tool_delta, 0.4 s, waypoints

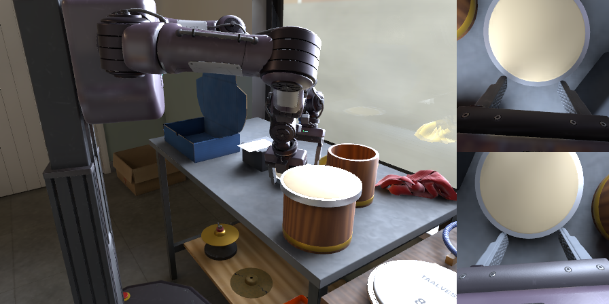R 167 479 943, 15 94 30, 89 0 -45, 80. L 238 477 1084, -15 94 -30, -90 -1 44, 80. Base. Camera 507, -1 37 93, 100 3 0

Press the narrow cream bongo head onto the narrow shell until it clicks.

R533521416508501479499 L536509419508501479499 B500500500
